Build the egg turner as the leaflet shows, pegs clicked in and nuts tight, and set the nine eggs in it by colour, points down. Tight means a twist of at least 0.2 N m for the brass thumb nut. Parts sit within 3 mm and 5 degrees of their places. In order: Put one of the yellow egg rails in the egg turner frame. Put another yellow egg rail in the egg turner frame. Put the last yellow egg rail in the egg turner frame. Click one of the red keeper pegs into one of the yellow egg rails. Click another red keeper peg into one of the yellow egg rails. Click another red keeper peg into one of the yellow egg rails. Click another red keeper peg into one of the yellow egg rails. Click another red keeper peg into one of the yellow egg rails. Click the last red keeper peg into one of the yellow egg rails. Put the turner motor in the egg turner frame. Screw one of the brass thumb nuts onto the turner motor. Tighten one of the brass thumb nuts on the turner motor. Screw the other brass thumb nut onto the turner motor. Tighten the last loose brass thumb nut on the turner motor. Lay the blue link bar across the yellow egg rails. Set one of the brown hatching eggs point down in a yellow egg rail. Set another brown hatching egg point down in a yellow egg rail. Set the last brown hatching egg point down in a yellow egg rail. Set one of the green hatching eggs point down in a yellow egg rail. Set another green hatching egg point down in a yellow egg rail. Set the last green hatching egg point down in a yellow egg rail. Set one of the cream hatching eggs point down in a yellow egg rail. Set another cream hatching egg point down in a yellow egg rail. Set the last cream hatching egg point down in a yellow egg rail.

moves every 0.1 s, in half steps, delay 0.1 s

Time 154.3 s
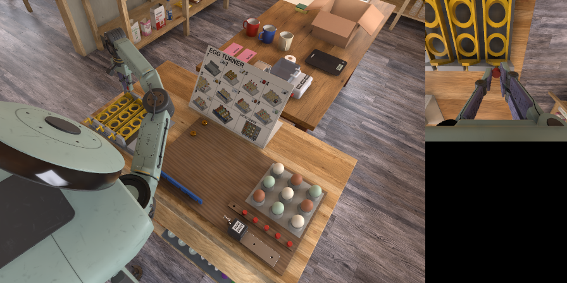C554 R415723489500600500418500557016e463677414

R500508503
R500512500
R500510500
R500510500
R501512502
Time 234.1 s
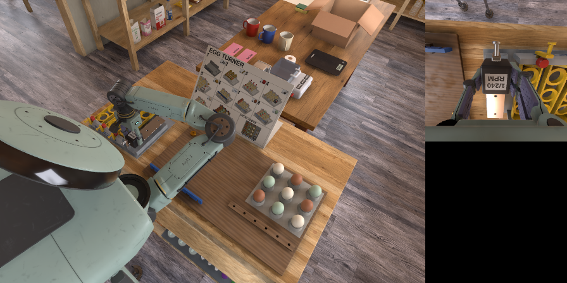C554 R433727417500600500417500556048e516670382

R500510500
R500510500
R500510500
R500510500
R500510500
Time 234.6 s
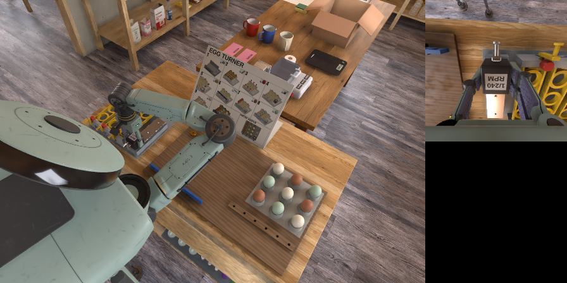C554 R433731417500600500417500556048e516671382

R500510500
R500510500
R500510500
R500508500
R500496500
hold
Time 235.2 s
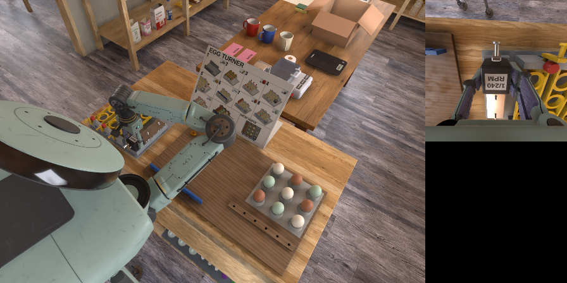C554 R433733417500600500417500556048e516672383

hold
hold
hold
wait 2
R500498500500500500515
R500500500500500500509
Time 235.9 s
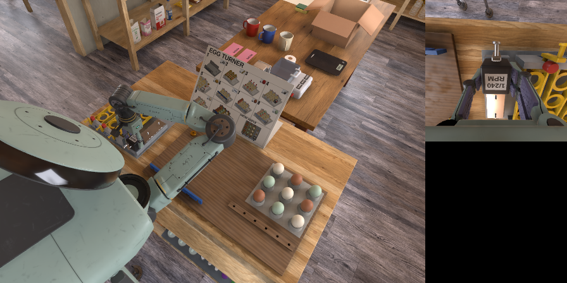C554 R433732417500600500417500556048e516672383

hold
hold
R500496500
R500480500
R500462500
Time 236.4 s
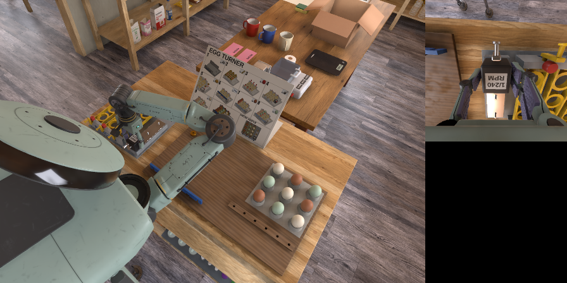C554 R433732417500600500417500556057e516672383

R500442500
R507432502
R538440512498498501500
R576456526498496501482
R604476533500494500500
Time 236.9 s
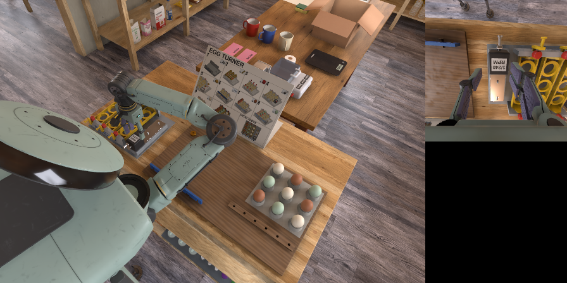C554 R437717418500600500417500555057e517668379

R609490534500492500500
R610496536499490498500
R612500537499490498500
R609504537500490497500e526506454
R608512535502490499500e519492451
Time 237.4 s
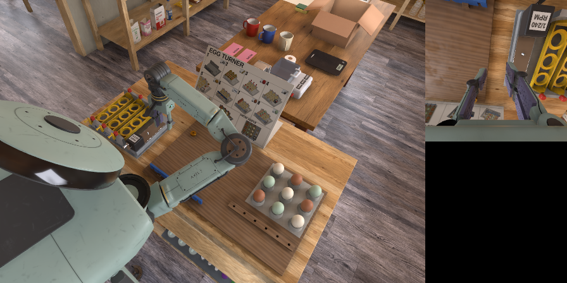C554 R466715428499600499413499549039e528676367

R605524535502490499500e519506459
R601542533502490499500
R578562525500492497500
R552572517
R526566508
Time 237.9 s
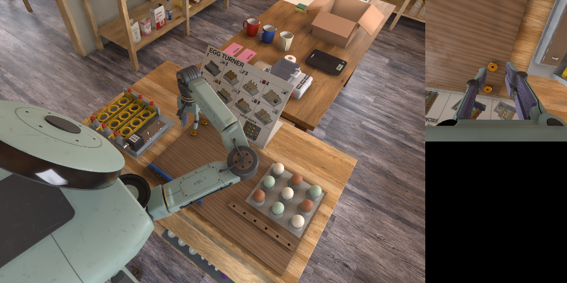C554 R490725435499600500409500542039e533680358

R508550504
R500528500
hold
hold
hold
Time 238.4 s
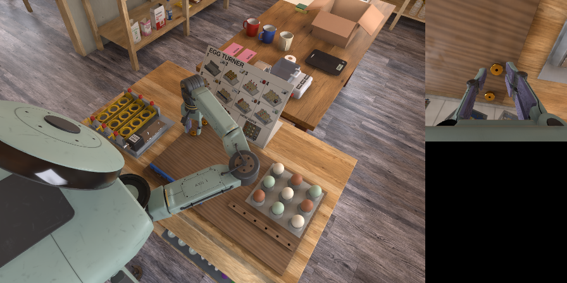C554 R492734436500600500409500542039e535686357

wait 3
R498512501500498500500
R498524501
R498528501
R500520500
R500510500
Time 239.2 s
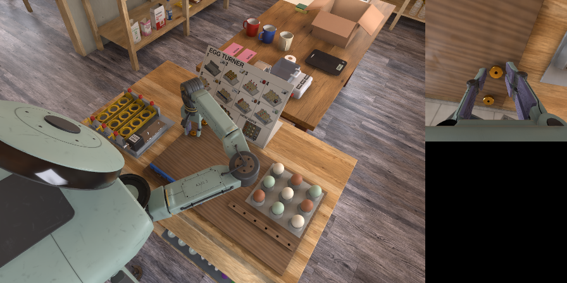C554 R491738436500600500409500541039e535688358

R500504500
hold
R500500500498500501461
hold
hold
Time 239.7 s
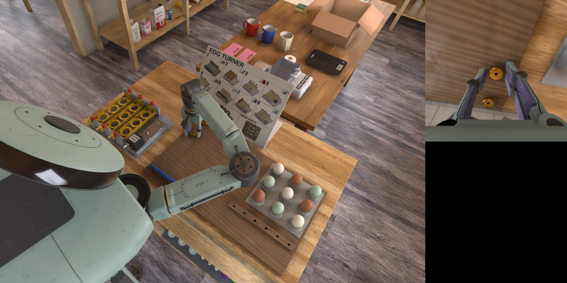C554 R491739436500600499409500541037e535688358

hold
hold
hold
hold
hold
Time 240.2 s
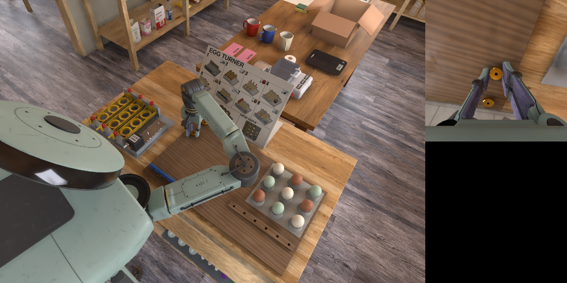C554 R491739436500600499409500541025e535688358

hold
hold
R497468500
R494436499500498500500
R476410498502482499500
R455412496500462500500e479440515
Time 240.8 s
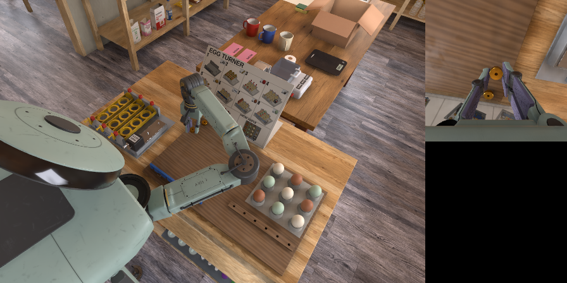C554 R491731436500600500408500539025e534685358

R428428493500442500500e473438524
R412448492500432500500e473460534
R400472492498426501500e474488549
R394488491498424501500
R393500489498424501500
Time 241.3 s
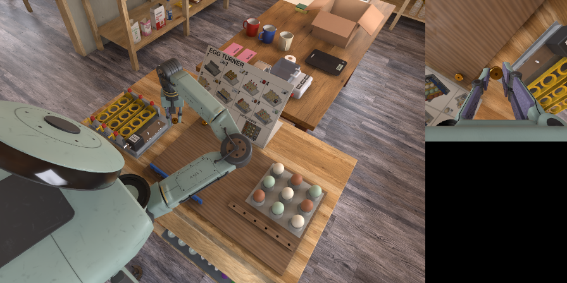C554 R470716434500600500401500484025e528674366

R399506490500430500500
R401516490501444502500
R410526492501462502500
R444536494498482501500
R473538497
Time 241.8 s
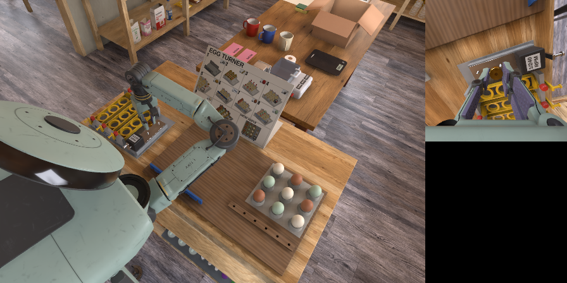C554 R445720432501600500421500439025e519677382

R493526500
hold
hold
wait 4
R500500500
R500502500503500500500
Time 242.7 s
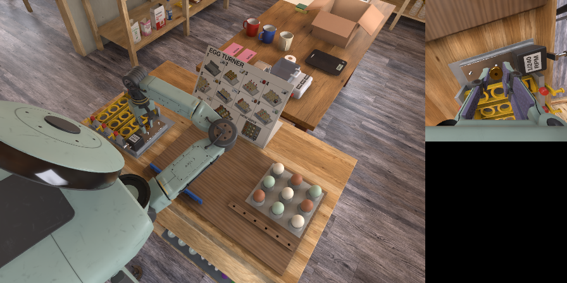C554 R443725431500600499421500439025e518679384

R500506500
R500508500
R501510502
R501512502
R500512500
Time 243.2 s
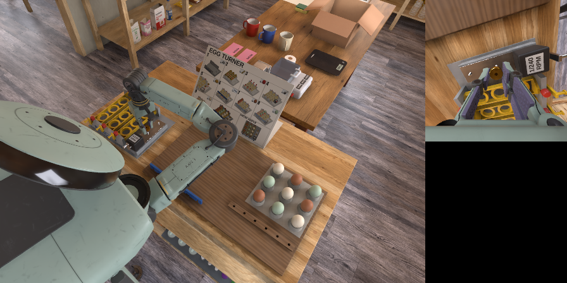C554 R443726432500600500421500439025e519680384

R500512500
R500510500
R500510500
R500510500
R500512500
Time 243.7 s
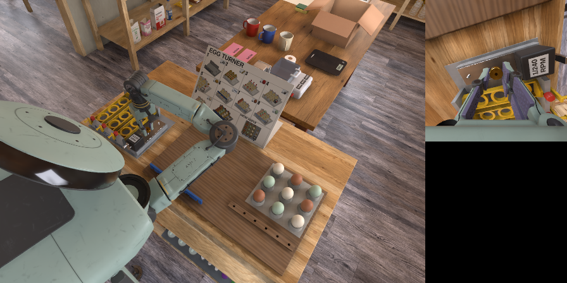C554 R443729432500600500421500439025e519681384

R500512500
R500496500
hold
hold
hold
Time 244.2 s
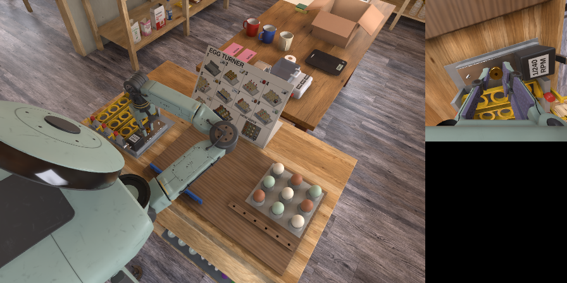C554 R443729431500600500421500439025e519682384

hold
hold
R500486500
R500476500
R500472500
R500480500
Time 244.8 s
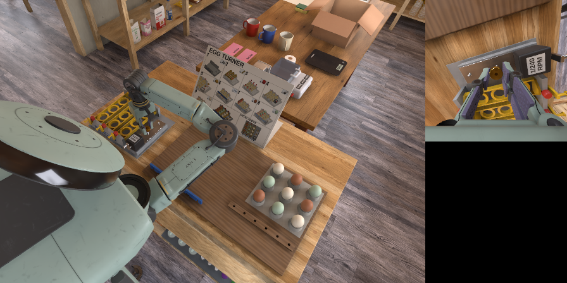C554 R443726431500600500421500439025e519681384

R500488500
hold
hold
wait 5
R501502502499500498500
R501506502
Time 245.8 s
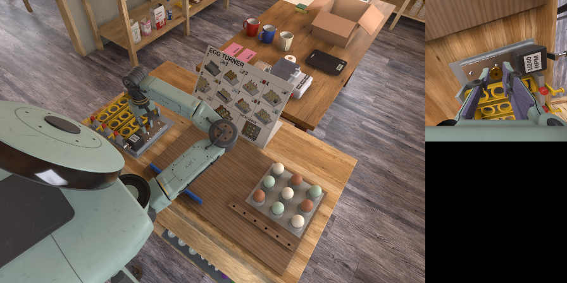C554 R443724431500600500421500439025e518679384

R498510501
R499512498
R500512500
R500512500
R500512500
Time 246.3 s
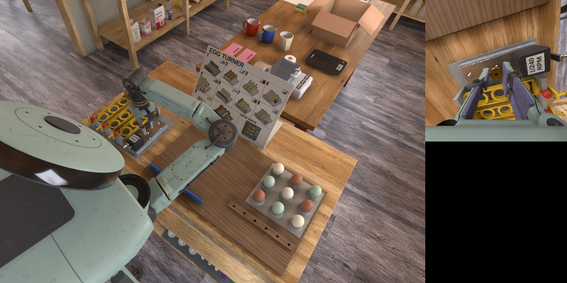C554 R443727432501600500421500439025e518680384

R500510500
R500510500
R500512500
R500512500
R500512500
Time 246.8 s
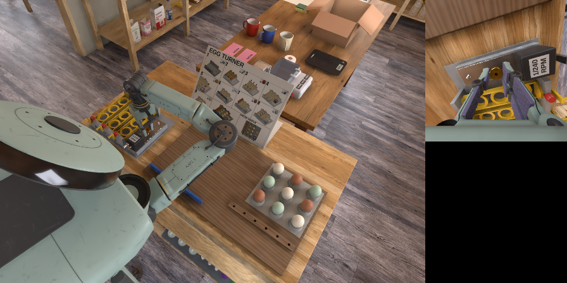C554 R443730432500600500421500439025e519682384

R500494500
hold
hold
hold
hold
R500500500
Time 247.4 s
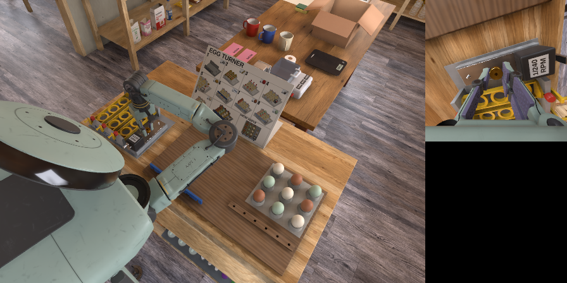C554 R443730432501600500421500439025e519682384

R500492500
R500482500
R500474500
R500476500
R500484500
